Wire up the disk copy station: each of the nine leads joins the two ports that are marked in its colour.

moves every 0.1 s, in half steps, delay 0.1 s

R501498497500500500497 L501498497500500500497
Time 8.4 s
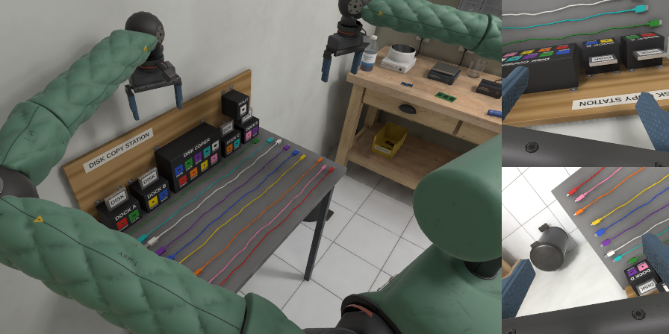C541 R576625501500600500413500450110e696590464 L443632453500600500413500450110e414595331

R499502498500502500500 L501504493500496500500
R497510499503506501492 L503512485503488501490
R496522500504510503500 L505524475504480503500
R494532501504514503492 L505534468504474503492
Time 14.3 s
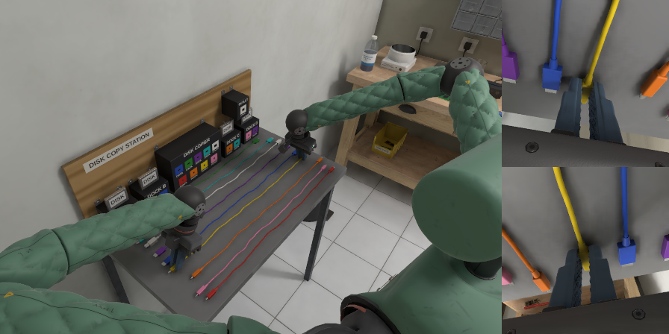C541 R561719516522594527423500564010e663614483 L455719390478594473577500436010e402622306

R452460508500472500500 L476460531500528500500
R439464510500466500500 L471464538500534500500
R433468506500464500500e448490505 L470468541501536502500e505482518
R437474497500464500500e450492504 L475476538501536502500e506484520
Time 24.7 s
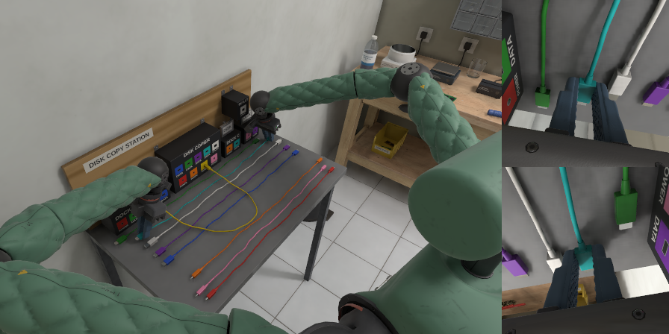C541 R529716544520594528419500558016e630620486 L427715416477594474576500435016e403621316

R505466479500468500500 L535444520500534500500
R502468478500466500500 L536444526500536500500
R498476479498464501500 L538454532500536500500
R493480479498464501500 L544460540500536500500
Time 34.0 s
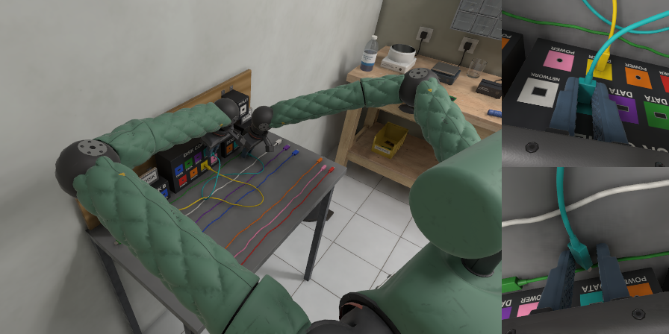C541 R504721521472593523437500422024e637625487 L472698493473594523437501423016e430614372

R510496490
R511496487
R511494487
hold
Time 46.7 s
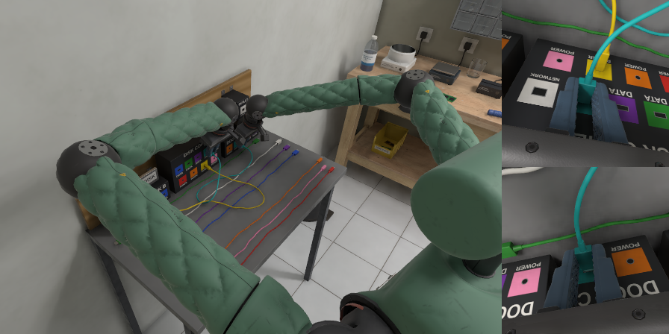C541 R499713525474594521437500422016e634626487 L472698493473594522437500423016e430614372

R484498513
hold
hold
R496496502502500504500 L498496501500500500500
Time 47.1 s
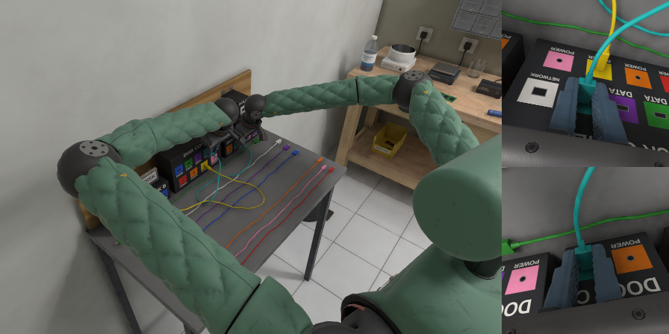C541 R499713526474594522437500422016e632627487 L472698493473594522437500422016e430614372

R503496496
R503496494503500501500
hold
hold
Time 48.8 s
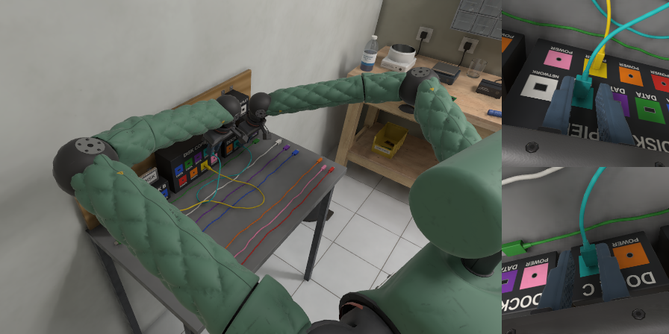C541 R503708523474594524433500425024e638624487 L475694490472594521440500420024e430612371

R568482470499534498500 L520480419499468498500
R566488476499536498500 L516490415499464498500e491490482
R565494481499536498500 L508496414498462501500
R565494486499536498500e528494497 L503500412498464501500
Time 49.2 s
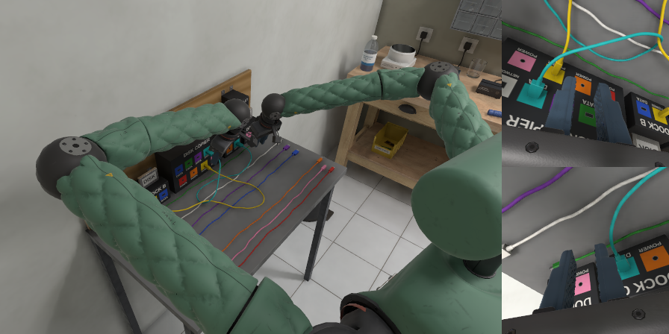C541 R518705518481594530416500445021e649619486 L479691472468594514462501407021e427607365

R564494488500538500500e525492496 L498506406499464498500
R562494489500538500500 L493506406499464498500
R561494490499536498500 L490508405497464499500
R563498491499536498500 L489510406498464501500
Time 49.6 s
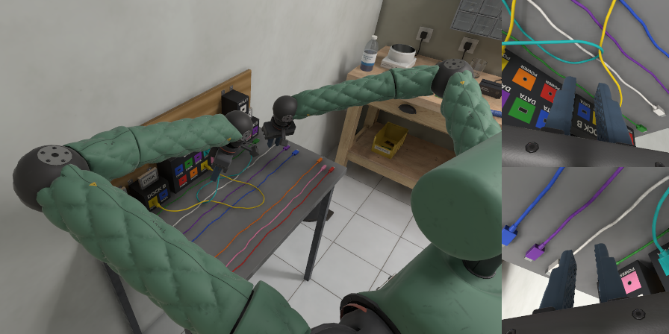C541 R532704516490594534404500471021e658616484 L478692453466594505489501401021e422605356

R564500493500538500500 L488512405500462500500e477508460
R563498491500536500500 L491510407499462498500e479506461
R563496491499536498500 L490510405499464498500
R561496490499536498500 L491508407500464500500
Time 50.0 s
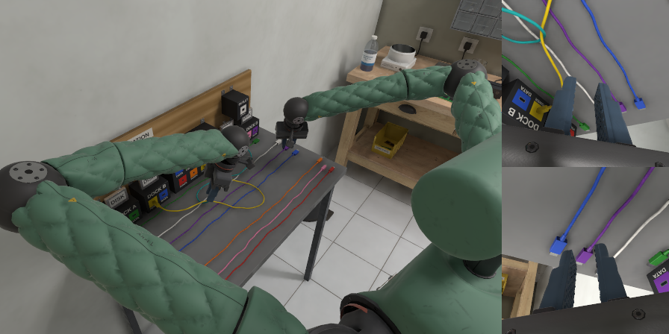C541 R548705514501594535400500502021e668616482 L476695430467594494520501402021e415606342

R562496492500536500500 L491508407498464501500
R562498492500536500500e522504495 L491510407497464499500
R560502493500538500500e520504496 L490514408500464500500
R557504492500536500500e519510497 L490518413500464500500
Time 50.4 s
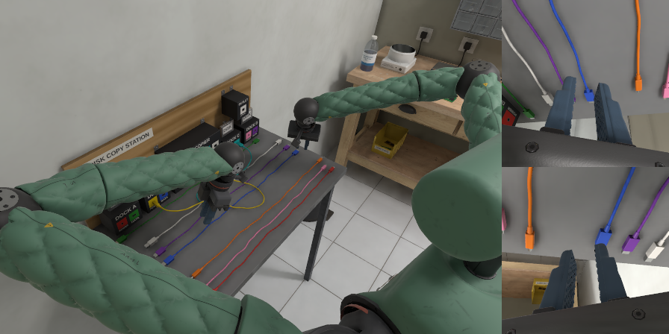C541 R559705513509594533403500526021e674616481 L475697413469594486543500410021e411608333

R560510493499538498500e519512497 L491526414499464498500
R554514494499536498500e511512499 L491534419499464498500
R549518494500536500500 L491542423498464501500
R540518494500532500500 L491542437498470501500
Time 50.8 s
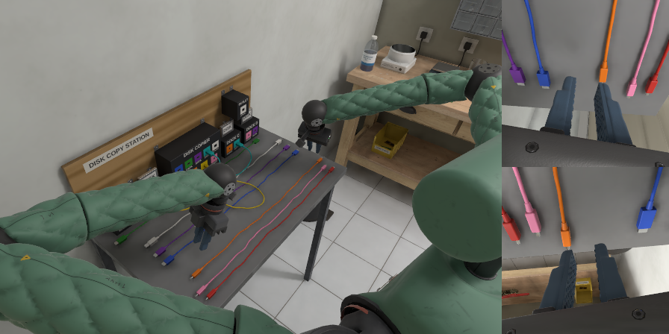C541 R572708512518594529414500552021e681617479 L472704394474594478566500425021e406613319

R530518497500524500500 L494534455500478500500e493520479
R520512499500516500500 L496524471500484500500e496514488
R511504499 L500508487
hold
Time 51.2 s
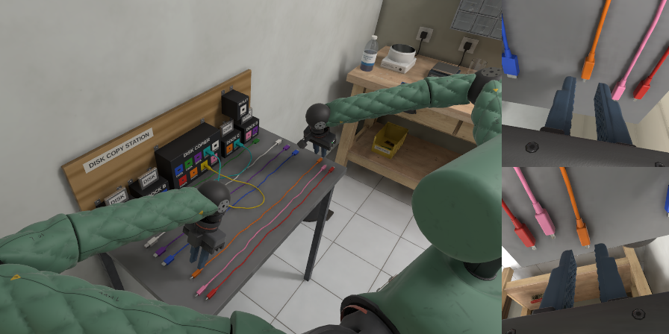C541 R577711512522594526424500565021e684620479 L471711386478594474576500436021e404618312

hold
R499510498 L499512498
R499526498 L499526498
R499532498 L499532498
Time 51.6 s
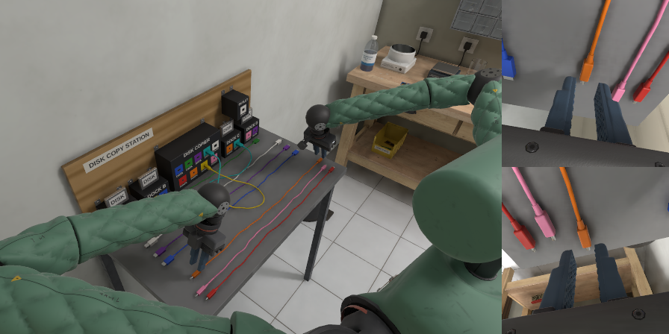C541 R577713512522594526424500565021e684620479 L471713386478594474576500436021e403619312

R499528498 L499530498500498500500
R499524498 L501524497
R502516499 L501516497
R502508499e485502506 L501508497
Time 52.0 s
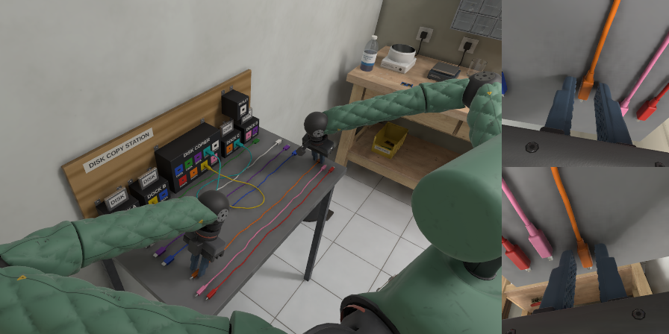C541 R577720512522594526424500565021e682623480 L471720386478594473577500436021e403622314

L501502497
hold
R501498497500498500479 L500498500500500500479
hold
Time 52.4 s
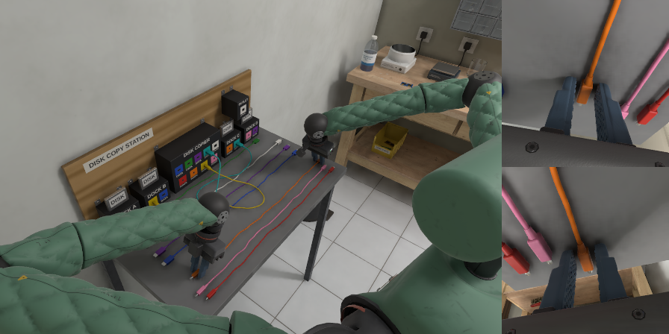C541 R577721512522594526424500565021e682623480 L471721386478594473577500436021e403623314

hold
L501498497
R501494497 L501494497
R497478499 L500480500502502499500
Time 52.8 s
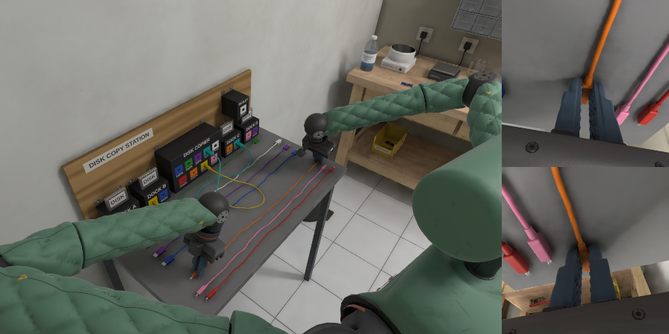C541 R577721512522594526423500564010e682623480 L471721386478594473577500436010e403623314

R490462503500496500500 L495464507502506499500e502482499
R469454514500484500500 L483458527500516500500e507474512
R445456525500472500500 L472458549498526501500
R433464527500466500500 L465462562500532500500
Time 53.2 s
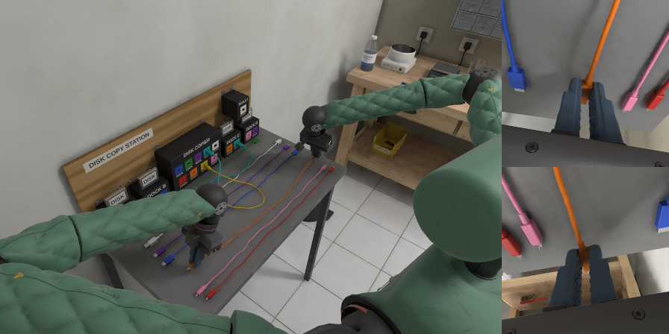C541 R572713514520594528418500557010e681620480 L468714390476594476571500430010e403619313

R430466526500464500500 L468464567500536500500
R430468517500462500500 L475470568501538502500e512480539
R435474510501464502500 L483474566503536501500e513482541
R437480502501462502500 L492480566503536501500
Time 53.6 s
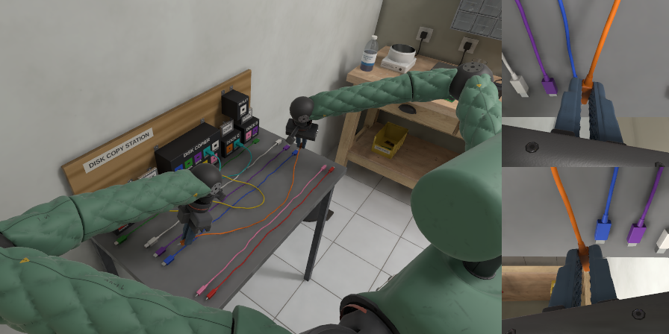C541 R557707519512594532406501533010e671618482 L461707405470594483550500413010e405615318

R440486498500464500500 L498486564500536500500
R440490494500464500500e453500509 L504490566500536500500
R441492491501464502500e456500507 L506494567500536500500
R443494487501464502500 L511496567503536501500
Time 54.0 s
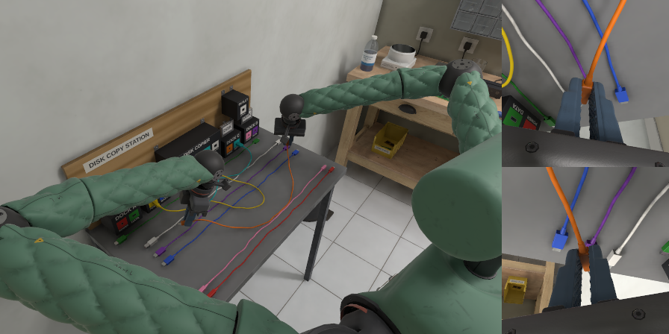C541 R543705519503594534400501505010e663616483 L461705420467594491524500403010e408612327

R444496484500464500500 L514496565503536501500
R442496481500462500500 L517496566500536500500e521496557
R444496480500462500500 L515496567500536500500
R445496482501464502500 L515496567502536499500
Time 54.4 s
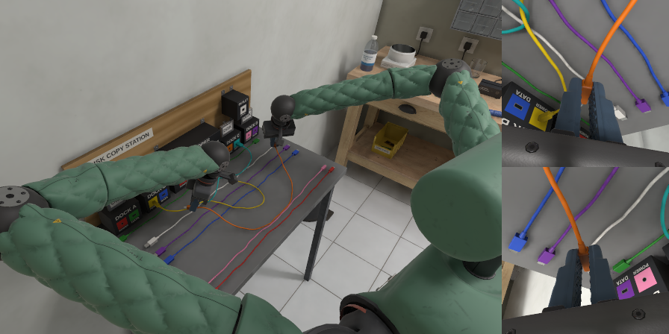C541 R530704516493594533403501478010e656616484 L464705435466594500497499400010e411611337

R442496481501464502500 L515496567502536499500
R443498483500464500500e455510506 L514498565500536500500
R443500483500462500500e451512506 L515500567500536500500
R444504484500464500500e455518506 L514502569503536501500
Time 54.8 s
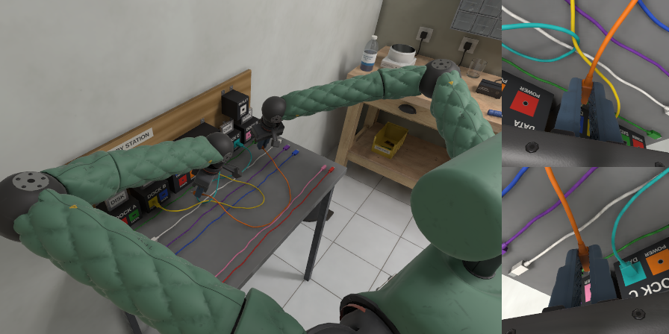C541 R516705512483594529414501449010e647617485 L467705452468594510467499406010e416611348

R441510486501464502500e449526507 L514508572503536501500
R442518493501464502500 L509516572502534499500
R443526499500466500500 L505524572500532500500
R454530504500474500500 L502526558500526500500
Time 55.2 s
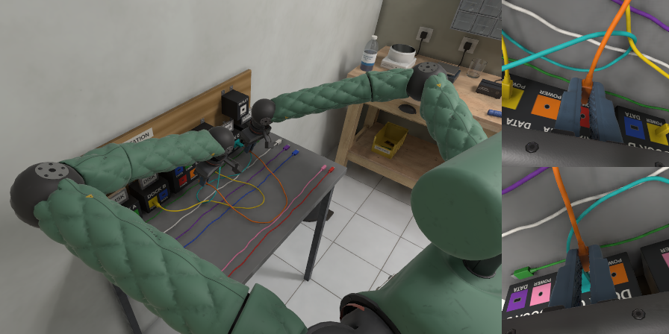C541 R505708510476594525429500430010e641620486 L468708466471594518446500416010e419613354

R469524505501482502500 L501520540502518499500
R486512503 L500510518
R496500497500498500500
hold
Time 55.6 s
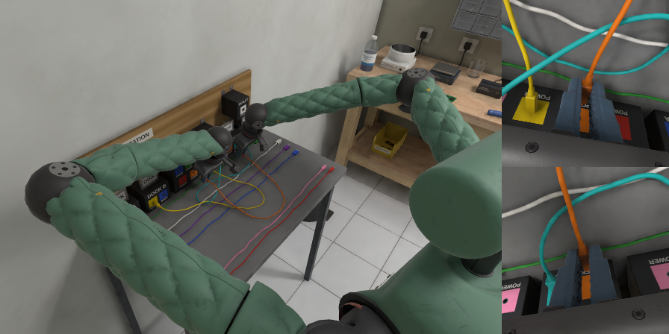C541 R499713512474594522437500422010e635625487 L468712474474594521437500422010e421617360

hold
hold
R491498509 L490498507
R482496517 L481498515501502502500
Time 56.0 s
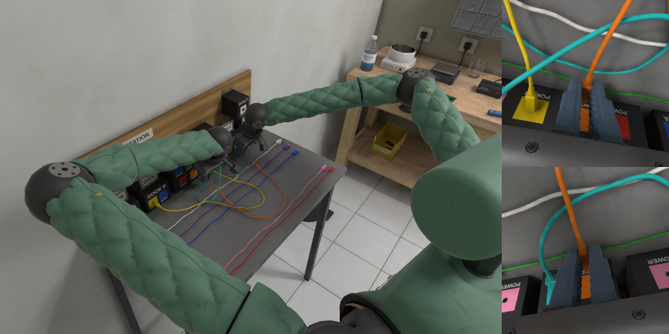C541 R498713512474594522437500422010e634625487 L468712474474594521437500422010e421617360

R477496517 L477498517
R481496515501500502500 L478496514e508508516
R486496512 L483496511
R489496508 L489494508
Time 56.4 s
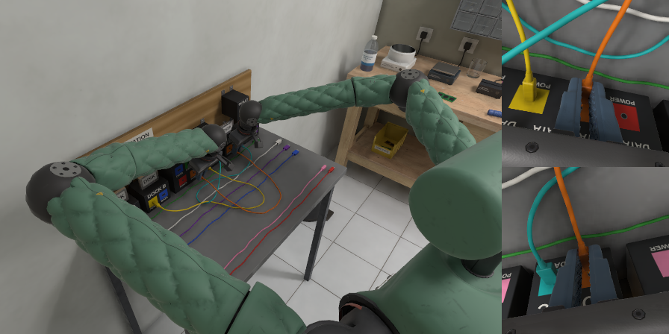C541 R494713516473594522437500422010e630626487 L463712478473594522437500423010e421617360

R490496507 L488496507
R490496510504500503500 L484498508501498502500
R484496513 L483498511502498504500
R483496516 L480498513
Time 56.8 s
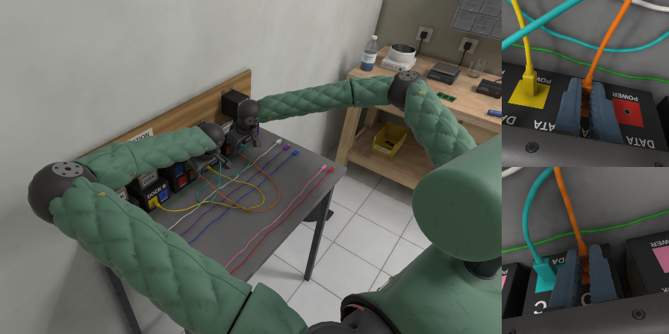C541 R493713517474594521437500422010e628627486 L462712479474594521437500422010e421618361

L480498513505500504500
R490496510 L484498508
hold
hold
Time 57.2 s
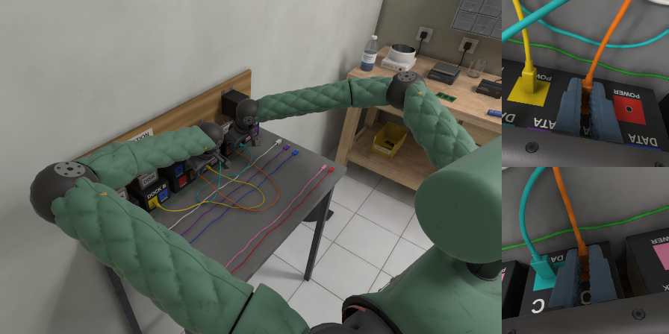C541 R492713517474594521437500422010e627627486 L461712479473594521437500422010e421618361

R497496504e493500499 L496498500
R505496497502500504500 L503496496501500502500
R506496494501500502500 L504496495501500502500
hold
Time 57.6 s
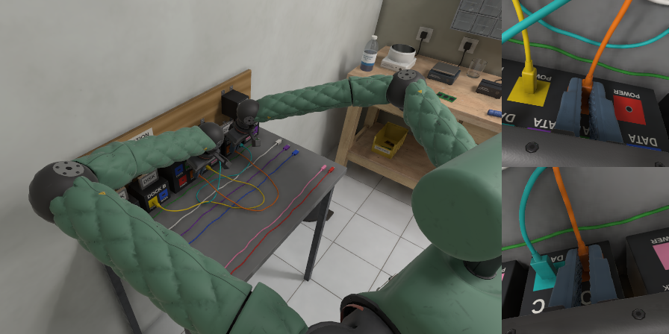C541 R492713517473594521437500422010e627626486 L461712479473594521437499422010e421618361

L502496495
hold
R503496496500500500510 L502496495500500500510
R504496495500500500508 L503496496500500500508
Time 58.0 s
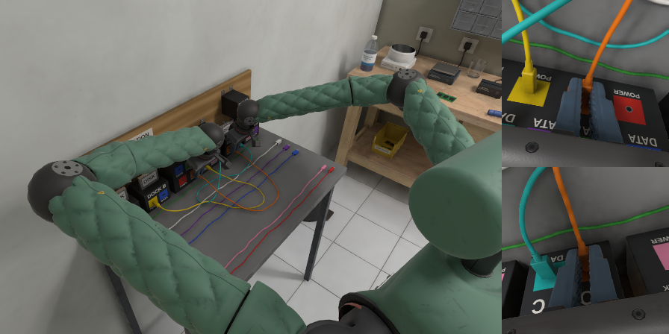C541 R492713517473594522437500422010e628626486 L461712479473594522437500422010e421617361

hold
hold
R503494496 L503494496
R508482494499500498500 L506486494
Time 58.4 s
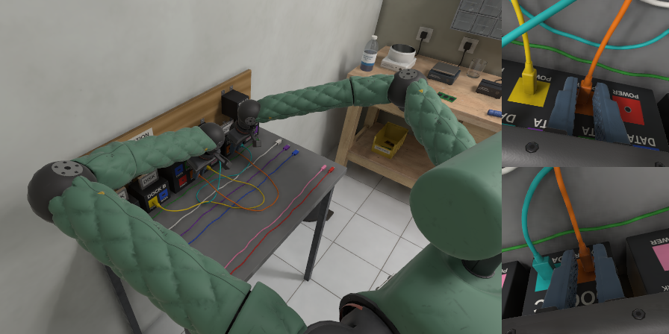C541 R492713517473594522437500422018e629626486 L461712479473594522437500423018e421617361

R517468489499504498500 L510476488500498500503
R527464488494514497500 L510468472500490500500
R536470492488526495497 L509468457501482497506
R538480498487532493500 L502476449503476496500
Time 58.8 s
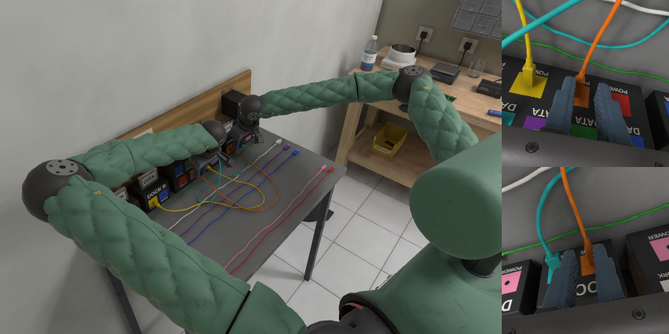C541 R497707515476595520432499427018e631623486 L463707475472594521441500419024e421615359

R535486502486534494500 L491484446501470497500
R531490506484532495500 L483490448501470497500e490498481
R531492511484532495500 L478492446501470497500
R530494514485532497500 L473492444502470499500
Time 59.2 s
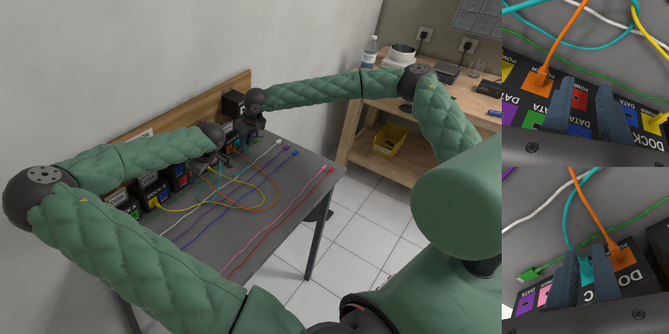C541 R504705516485598514416495447015e634621486 L461704464470594516459502409024e417613352

R529496516486532499500 L469492442504470498500
R527496517486532499500 L464494445504470498500
R526496520484532500500 L460496442502470499500
R526496523483532502500 L460498442502470499500e484508461
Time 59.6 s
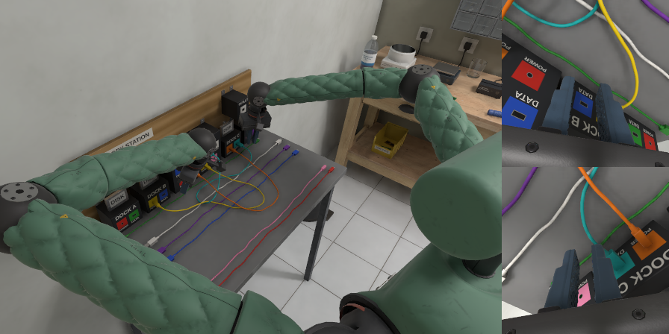C541 R510704521489599505404491473015e637623486 L452704450468594510484505401024e411613338

R526498523484530504500e496518502 L458498443504470498500e483510459
R525498521486530503500 L458496443504470498500e484512457
R524496524486532503500 L460496442502470499500e485512458
R523498522485530506500 L461496444502470499500e486514462
